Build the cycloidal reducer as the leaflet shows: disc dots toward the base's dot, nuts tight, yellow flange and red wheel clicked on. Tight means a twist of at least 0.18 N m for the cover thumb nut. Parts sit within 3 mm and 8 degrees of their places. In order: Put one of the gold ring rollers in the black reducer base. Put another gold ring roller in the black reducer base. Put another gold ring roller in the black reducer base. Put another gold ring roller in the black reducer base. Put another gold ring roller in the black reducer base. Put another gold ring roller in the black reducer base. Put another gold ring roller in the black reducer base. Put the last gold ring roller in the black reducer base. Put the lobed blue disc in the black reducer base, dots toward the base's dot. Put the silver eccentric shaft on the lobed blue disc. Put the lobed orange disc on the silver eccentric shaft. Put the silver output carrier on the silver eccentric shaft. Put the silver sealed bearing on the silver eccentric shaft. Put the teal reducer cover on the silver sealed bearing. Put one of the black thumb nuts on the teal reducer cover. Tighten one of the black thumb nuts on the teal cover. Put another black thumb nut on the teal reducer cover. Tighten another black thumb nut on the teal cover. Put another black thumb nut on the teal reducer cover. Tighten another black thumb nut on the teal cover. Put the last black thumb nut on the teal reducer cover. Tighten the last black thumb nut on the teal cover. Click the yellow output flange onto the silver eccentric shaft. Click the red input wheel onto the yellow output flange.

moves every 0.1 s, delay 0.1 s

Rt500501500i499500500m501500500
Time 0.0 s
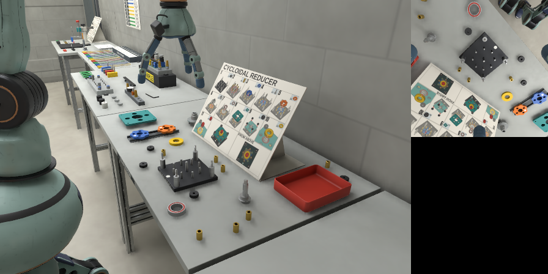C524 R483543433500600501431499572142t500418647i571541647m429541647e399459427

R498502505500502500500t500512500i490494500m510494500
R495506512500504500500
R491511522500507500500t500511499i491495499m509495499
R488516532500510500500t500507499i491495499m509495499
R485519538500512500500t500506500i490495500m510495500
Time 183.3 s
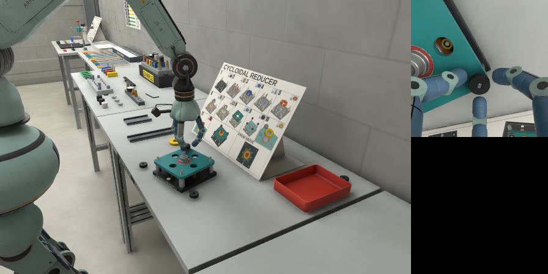C524 R484608475500600500527500596034t500475646i522512646m478513646e433477464

hold
hold
hold
R500500500500501500500t500505500i496498500m504498500
R500500500500503500500
R500500500500509500500i496498500m504498500
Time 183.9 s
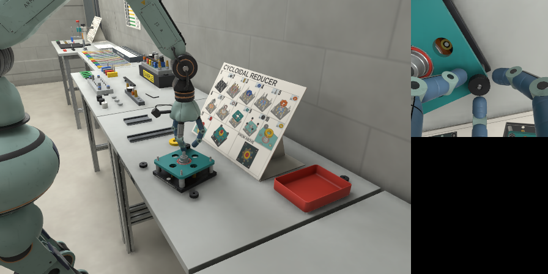C524 R484608475500600500527500596033t500476646i521512646m479513646e433477465

R500500500500517500500t500504500i496498500m504497500
R500500500500532500500t500501500i499500500m500499500
R500500500500547500500t500505498i494496497m506496497
R500500500500553500500t500512494i486492492m514492492
R500500500500555500500t500518491i478488487m521488487
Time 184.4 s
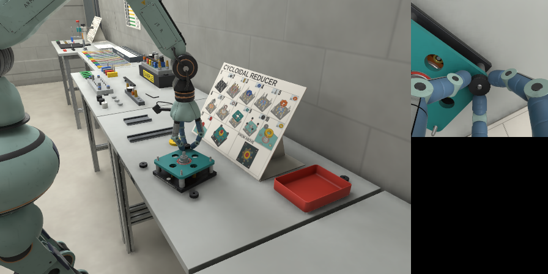C524 R484608475499600500569501572023t500481647i517510646m483510646e433477464

R500499500500554500500i480489488
R500499500500555499500t500516492m519488488
R500499500500556499500t500515492
R500499500500555500500
R500499500500554500500
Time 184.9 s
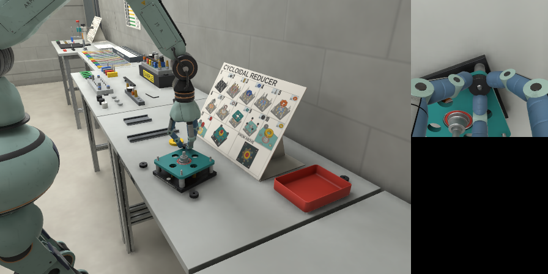C524 R484608475500600500597500477020t500483646i516509645m485510645e433477464

R500499500500553500500
R500499500500548499500
R500499500500542499500
R500499500500533500500
R500499500500525500500i479492488m517486488
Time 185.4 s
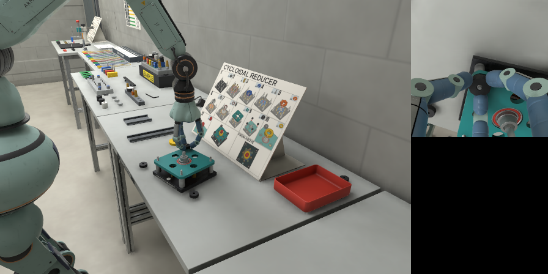C524 R484608475500600500539500408020t500482646i516507645m486511645e433477464

R500499500500519500500i478494488m516483488
R500499500500515500500
R500499500500512500500i477496488m515481488
R500499500500509500500
R500499500500505500500i476497488m514480488
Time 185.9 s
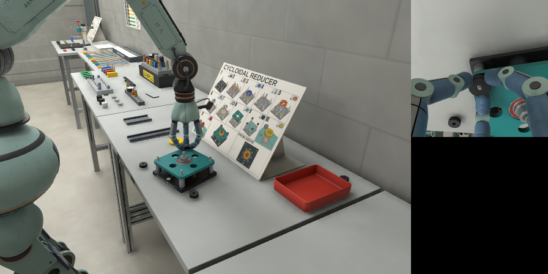C524 R484608475499600500507500400020t500483645i517505645m487513645e433477464

hold
R500499500499501500500
hold
Ri477496488
hold
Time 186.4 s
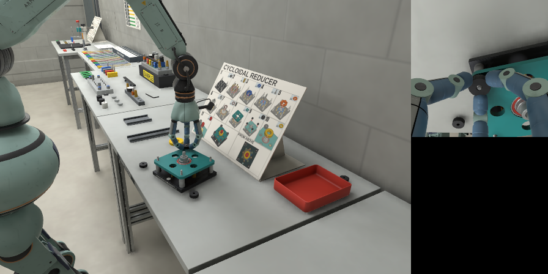C524 R484608475499600500500500400019t500483645i516507645m485510645e433477465

hold
hold
R499498500
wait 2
R500499500500515500500
R500499500500529500500
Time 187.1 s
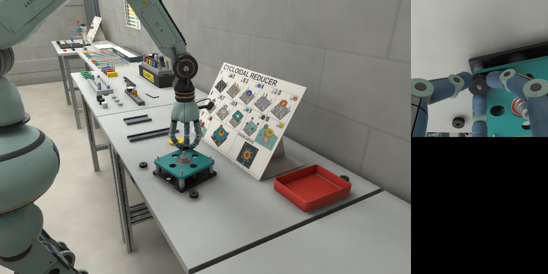C524 R484608475499600500500500400019t500483645i515509645m485509645e433477465

R500498500500530500500
R500498500500524500500
R499499500500514500500
hold
Ri477497488
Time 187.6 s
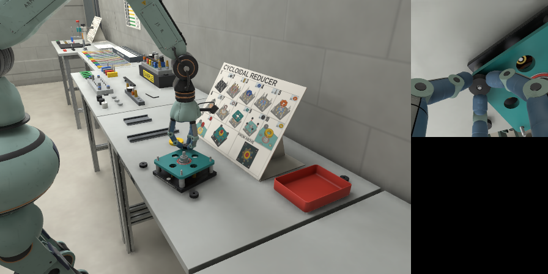C524 R484608475499600500459499409019t500483645i516508645m485510645e433477464

hold
R500499500500502500500
R500499500500508500500
R500499500500514499500
R500499500500515499500
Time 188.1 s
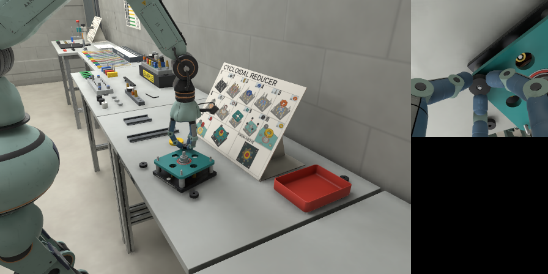C524 R484608475499600500452499412020t500483645i516508645m485510645e433477464

R499499500500513500500i476497488m515481488
R500499500500508500500
hold
hold
Rt500512494i483495491m513488491
Rt500504499i493500498m504494498
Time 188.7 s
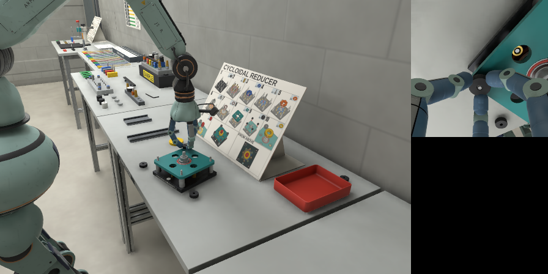C524 R484608475500600500440500420020t500483645i517507645m486511645e433477464

Rt500499500i501501500m499500500
R500497500t500497500i502502500m497501500
R500490499t500495500i503503500m495501500
R500480498500498500500
R501472490500486500500t500497500i503502500m497501500
R503469480500472501500t500497500i502502500m497500500
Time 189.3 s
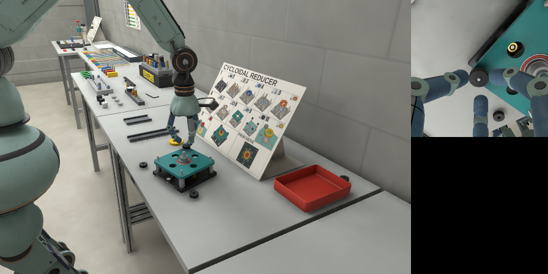C524 R484602474500600500443500418030t500477646i520510646m481513646e431474464

R504479471501461501500i502502501m497500501
R505492466501454500500i501502501
R506501464500451500500
R506504464500450500500
R505505464501450500500t500499501i500501500
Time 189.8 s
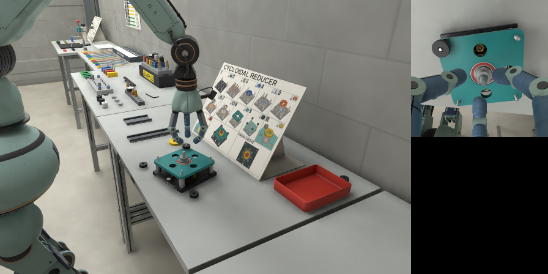C524 R487595457499600501519501402035t500475646i522512647m478513646e428469455

R504505463501449500500
R505505464501450499500
R505506465501450499500
R505510465500450499500
R504517467500453499500
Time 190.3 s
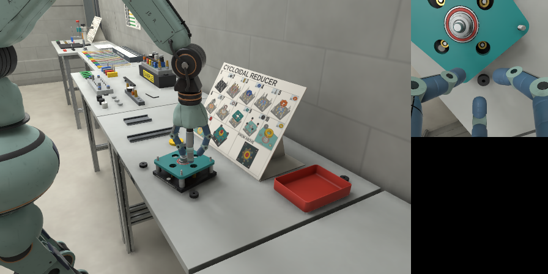C524 R490598437499600503591502459036t500474647i522513647m478513647e432472444

R503527473500463499500
R502534482500475499500
R501532492500487499500
R501523498
R500512500
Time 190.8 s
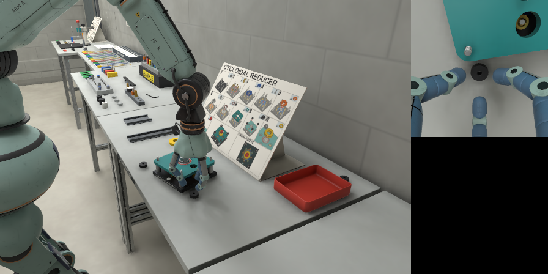C524 R492612427499600503600501507036t500474647i522513647m478513647e439482436

hold
R499500500500500500500
hold
R500501500
R501506500
R501512500
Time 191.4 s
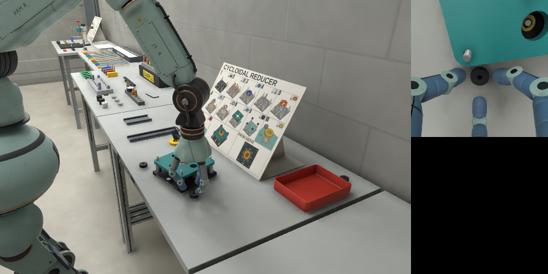C524 R492616427499600503600501508036t500474647i522513647m478513647e441484436

R500514500
R500512500
R500507500
hold
R500500500
